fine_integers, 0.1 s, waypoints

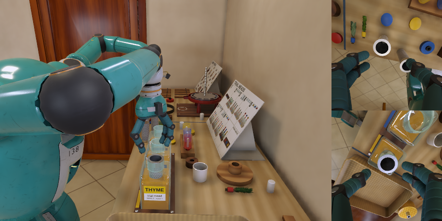R 407 -90 229, 4 1 -100, 80 60 4, 57, tips 0 -38 145, 12 35 146, -12 37 147. L 365 450 198, -1 -1 -100, 18 -98 1, 67, tips 0 45 146, 12 -40 147, -12 -39 147. Base. Camera 458 -685 544, -3 94 -34, 100 3 0
40672,-8987,22928,13922,27741,396,5685,0,-3791,14533,1152,3505,14636,-1152,3703,14684,36511,44966,19810,31233,2800,-94,6706,0,4461,14591,1152,-3961,14683,-1151,-3950,14686,0,0,0

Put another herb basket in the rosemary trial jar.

39669,-12145,26622,13992,27835,260,5997,0,-3952,14529,1151,3680,14629,-1152,3857,14682,37296,45494,17479,31221,3119,54,5832,0,3652,14536,1152,-3514,14629,-1151,-3503,14632,0,7,-1
